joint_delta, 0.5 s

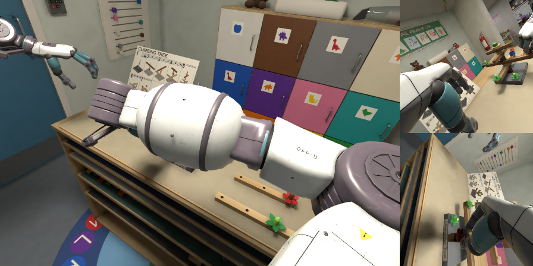R joints 140 26 -89 122 -123 81 -141, 670 84 168, 40 -31 -86, 64 77 2, 1, tips 21 43 153, 24 73 155, 9 55 79. L joints 131 83 -78 93 127 -54 -39, 747 487 243, 30 -29 -91, -66 62 -42, 74, tips 22 -11 153, 34 -105 155, 9 -105 155. Torso joints 271. Base. Camera 277 -255 572, 73 34 -59, 46 -88 7

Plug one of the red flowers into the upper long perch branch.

R500500499500499500500512t501491500i499509500m500499503 Lt500500500i500500500m500500500 B500500500
